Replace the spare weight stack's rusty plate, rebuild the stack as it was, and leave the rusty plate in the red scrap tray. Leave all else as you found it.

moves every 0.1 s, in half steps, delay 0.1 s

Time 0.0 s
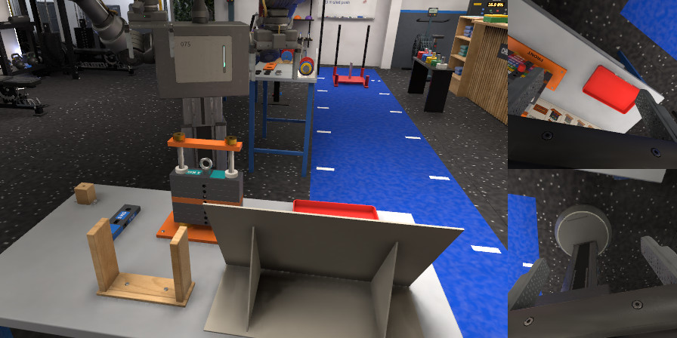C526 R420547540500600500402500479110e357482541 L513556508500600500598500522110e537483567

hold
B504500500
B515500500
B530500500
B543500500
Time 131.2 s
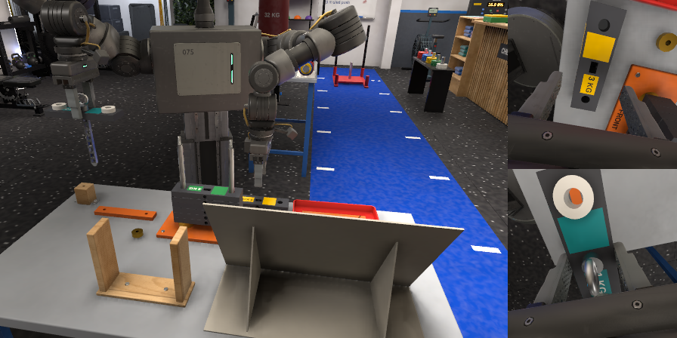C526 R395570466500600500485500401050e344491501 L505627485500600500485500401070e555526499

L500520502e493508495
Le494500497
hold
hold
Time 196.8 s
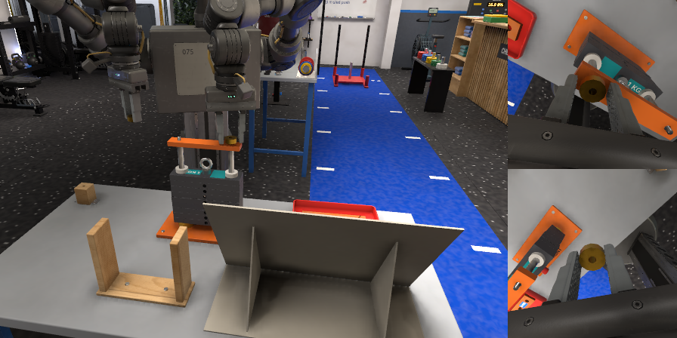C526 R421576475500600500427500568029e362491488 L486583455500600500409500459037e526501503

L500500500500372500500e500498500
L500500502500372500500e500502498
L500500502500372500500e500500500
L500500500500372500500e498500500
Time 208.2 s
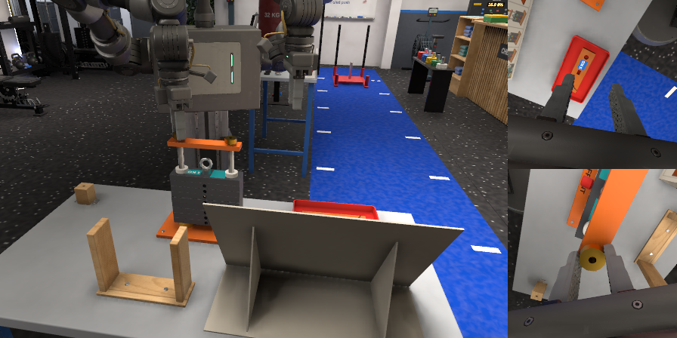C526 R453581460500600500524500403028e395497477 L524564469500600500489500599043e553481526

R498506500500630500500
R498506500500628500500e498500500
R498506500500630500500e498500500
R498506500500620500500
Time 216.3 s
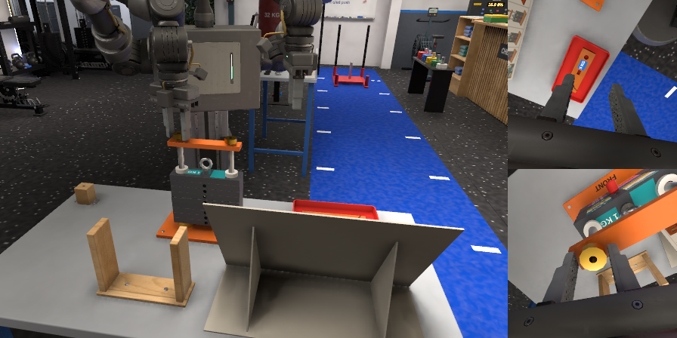C526 R453582459500600500597500476037e398489483 L524564469500600500489500599043e553481526

R500500502500370500500
R500500502500368500500e503494506
R500500500500368500500
R500500500500370500500e500500500
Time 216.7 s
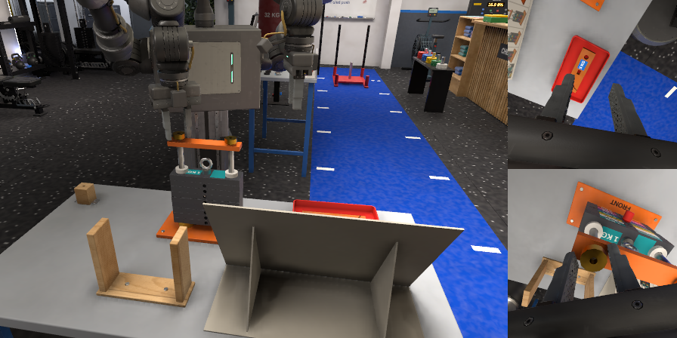C526 R453582460500600500578500562037e400486485 L524564469500600500489500599043e553481526

R500500500500372500500
R500500500500372500500e496504498
R500498500500370500500
R500500500500370500500e496502498
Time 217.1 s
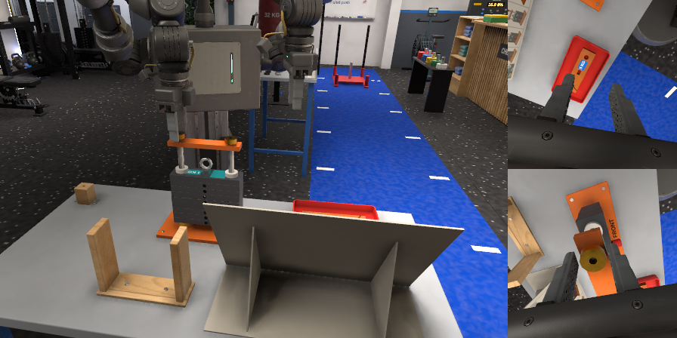C526 R453582460500600500501500600037e400486485 L524564469500600500489500599043e553481526

R500498500500370500500
R498500502500372500500e496504496
R500500500500370500500
R500500500500386500483
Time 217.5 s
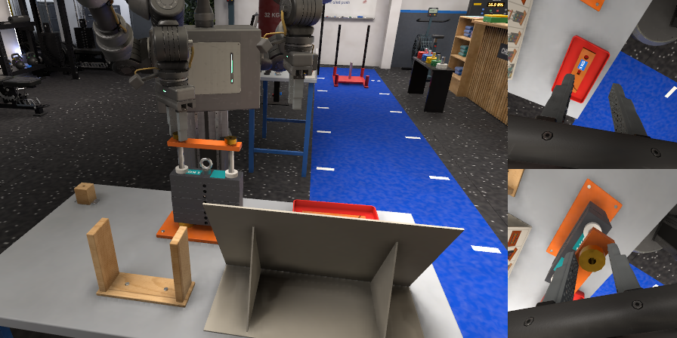C526 R453582460500600500429500571037e399486485 L524564469500600500489500599043e553481526

R500498500500470500500
R500500502500562500500
R498500502502618500500
R500500502502632500500
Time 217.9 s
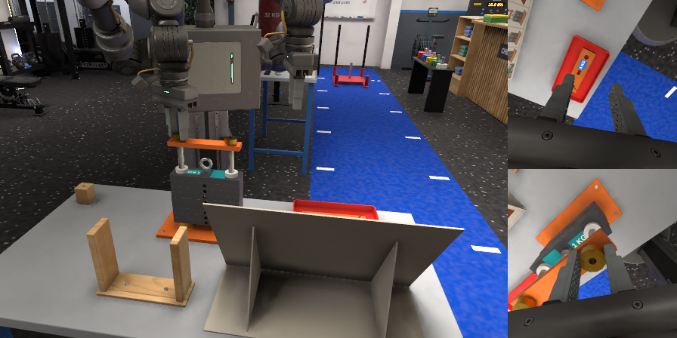C526 R453582459500600500434500575029e398487484 L524564469500600500489500599043e553481526

R500500502500632500500
R500500502500632500500
R500500500500630500500
R500500500500632500500
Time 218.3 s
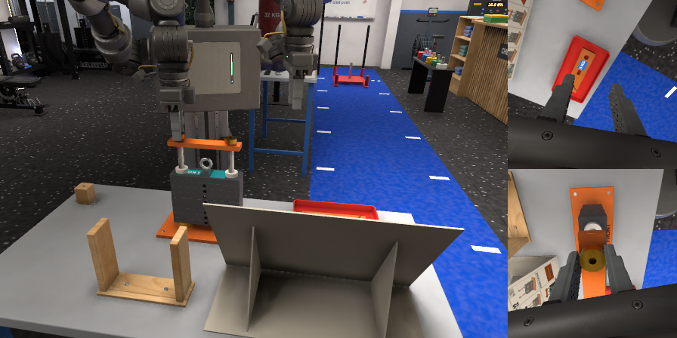C526 R453582460500600500520500598029e396492480 L524564469500600500489500599043e553481526

R500500500500628500500e495518487
R500502500500630500500
R500502498500630500500
R498502498500632500500e493516489
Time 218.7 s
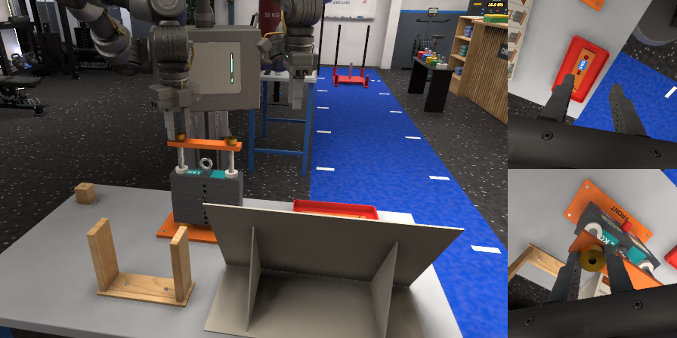C526 R453582460500600500589500546029e395496477 L524564469500600500489500599043e553481526

R498502498500630500500e498500500
R498502498500630500500
R498500498500632500500e496504498
R496500498500630500500e500498502
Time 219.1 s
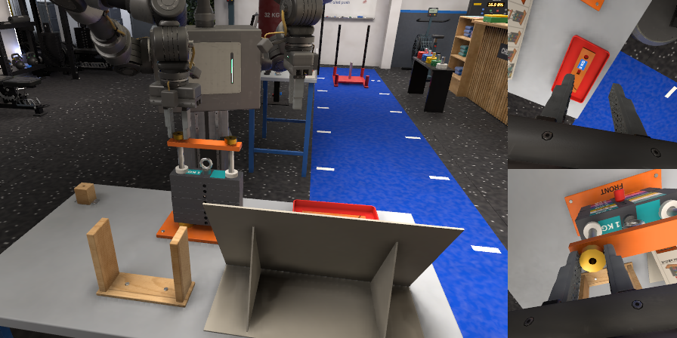C526 R453582460500600500591500459029e395497477 L525564469500600500489500599043e553481526

R496500498500630500500
R496500498500630500500e500496502
R496500498500630500500e500494504
R496500500500630500500
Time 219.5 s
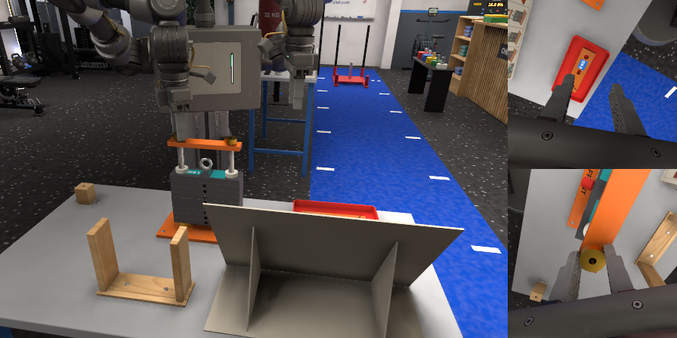C526 R454582460501600500525500403029e395497477 L525564469500600500489500599043e553481526

R496500500500630502500e500496502
R496500500500630502500e502496502
R496500500500630502500
R496500502500622500500e497514492
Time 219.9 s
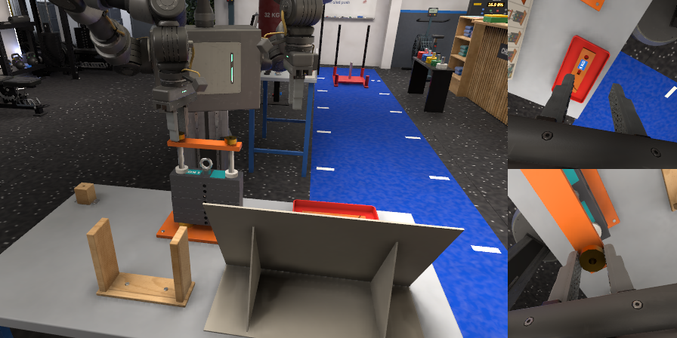C526 R454582459501600500449500414029e395497477 L524564469500600500489500599043e553481526

R496500502500580500500
R496500502500534500500
hold
hold
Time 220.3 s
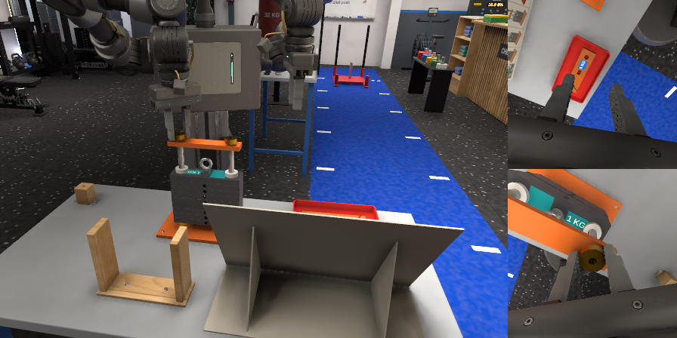C526 R454582459500600500415500447029e394499476 L525564469500600500489500599043e553481526

hold
R498500502500500500500
hold
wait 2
R498500502500448500510e503484510
